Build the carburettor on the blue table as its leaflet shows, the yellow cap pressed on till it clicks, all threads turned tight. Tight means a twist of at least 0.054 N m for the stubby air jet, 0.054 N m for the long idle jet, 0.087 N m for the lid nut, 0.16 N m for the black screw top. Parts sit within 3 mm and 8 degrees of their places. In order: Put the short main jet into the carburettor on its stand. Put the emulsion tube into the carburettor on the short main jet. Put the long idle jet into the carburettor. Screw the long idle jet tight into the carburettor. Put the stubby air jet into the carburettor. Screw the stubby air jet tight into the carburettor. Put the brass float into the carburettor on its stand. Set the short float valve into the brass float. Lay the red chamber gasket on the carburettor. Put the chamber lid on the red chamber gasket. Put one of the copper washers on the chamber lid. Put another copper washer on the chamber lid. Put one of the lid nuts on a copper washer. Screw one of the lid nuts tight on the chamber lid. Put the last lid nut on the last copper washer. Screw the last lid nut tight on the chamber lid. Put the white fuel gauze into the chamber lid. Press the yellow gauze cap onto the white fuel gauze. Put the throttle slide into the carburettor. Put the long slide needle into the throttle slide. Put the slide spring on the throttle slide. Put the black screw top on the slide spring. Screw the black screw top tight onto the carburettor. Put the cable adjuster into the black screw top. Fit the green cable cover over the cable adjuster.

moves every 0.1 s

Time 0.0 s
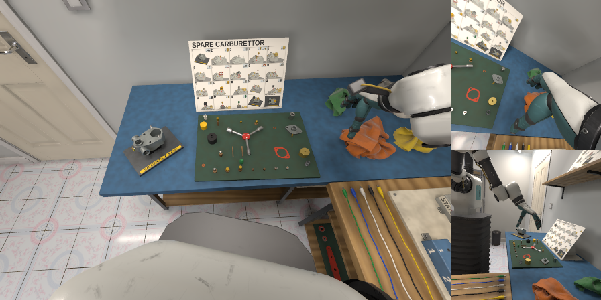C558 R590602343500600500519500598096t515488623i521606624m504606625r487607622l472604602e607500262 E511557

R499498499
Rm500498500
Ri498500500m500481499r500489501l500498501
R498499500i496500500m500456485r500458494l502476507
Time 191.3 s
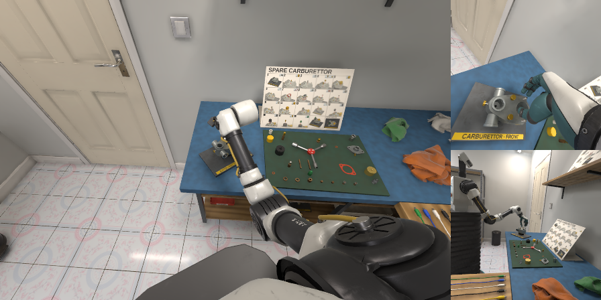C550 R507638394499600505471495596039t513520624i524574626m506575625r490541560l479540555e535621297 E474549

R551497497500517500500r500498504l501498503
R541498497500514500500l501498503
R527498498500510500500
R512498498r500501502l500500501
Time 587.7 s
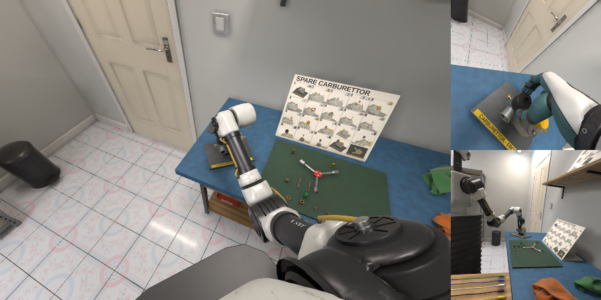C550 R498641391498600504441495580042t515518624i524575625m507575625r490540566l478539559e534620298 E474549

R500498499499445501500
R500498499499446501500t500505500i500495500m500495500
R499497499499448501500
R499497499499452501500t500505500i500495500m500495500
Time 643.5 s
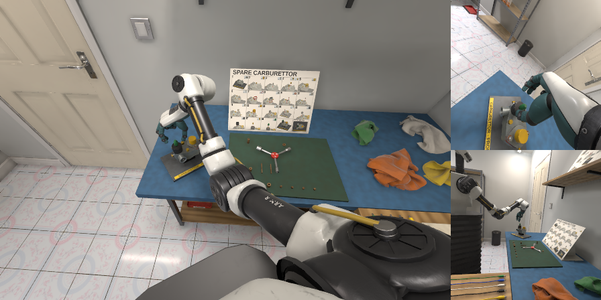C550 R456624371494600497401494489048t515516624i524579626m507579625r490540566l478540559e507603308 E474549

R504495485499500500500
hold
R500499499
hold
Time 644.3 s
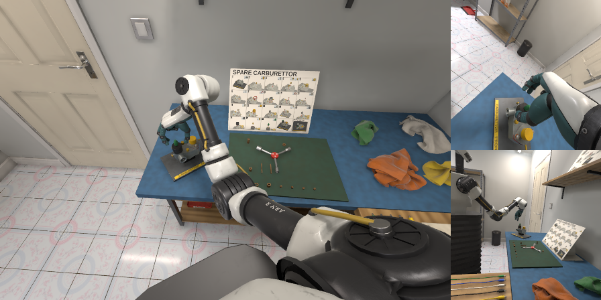C550 R460620366494600496400494494050t515514624i524579626m507580625r490540566l478540559e509607306 E474549

R528473489500515500500t500494500i500505500m500505500
R533475487500517500500t500490500i500510500m500510500
R535481487499517500500
R537486486499518499500
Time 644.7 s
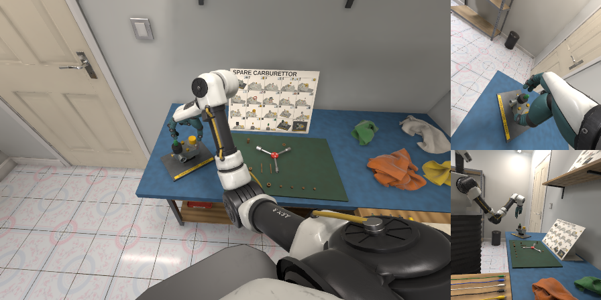C550 R472611362493600498402493517066t515506624i524588626m507588625r490540566l478540559e516613303 E474549

R537488486500517499500
R537488485500517500500
R535489486500516500500
R528491489499513500500
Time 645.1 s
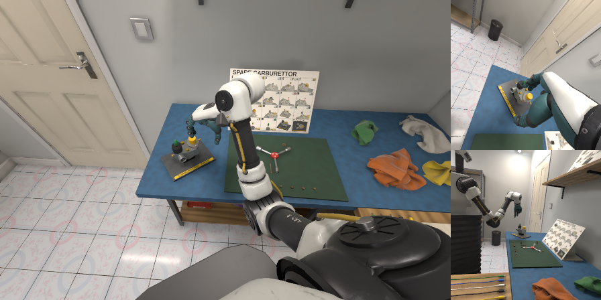C550 R487607357493600500409493540069t515505624i524589626m507589625r490540566l478540559e530619300 E474549

R519494492499509499500
R509496496
hold
R498499499500500500500
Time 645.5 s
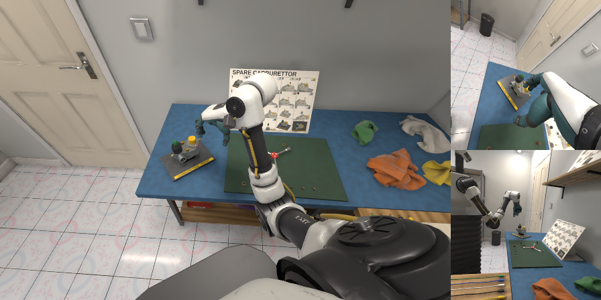C550 R493605355493600500412494547069t515505624i524589626m507589625r490540566l478540559e536619300 E474549

hold
hold
R500498499
hold
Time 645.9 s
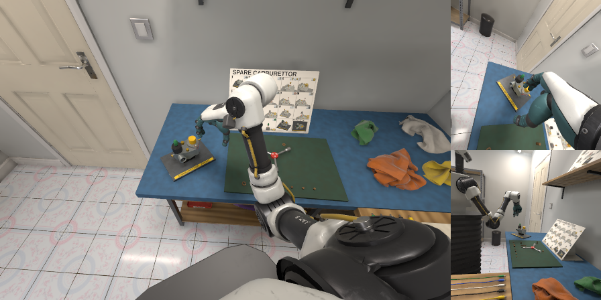C550 R493605356493600500412494547069t515505624i524589626m507589625r490540566l478540559e536619300 E474549

hold
hold
hold
hold
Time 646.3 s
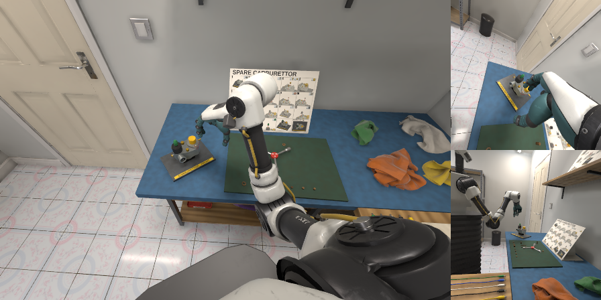C550 R493605356493600500412494547069t515505624i524589626m507589625r490540566l478540559e536619300 E474549

hold
hold
hold
hold
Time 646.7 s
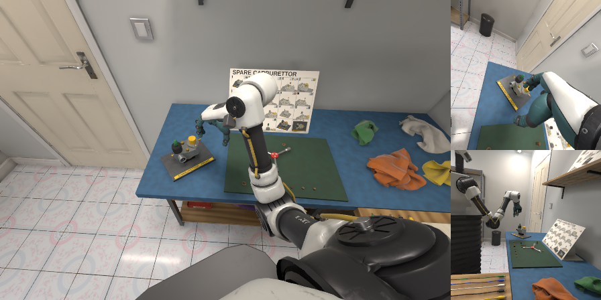C550 R493605356493600500412494547069t515505624i524589626m507589625r490540566l478540559e536619300 E474549

done
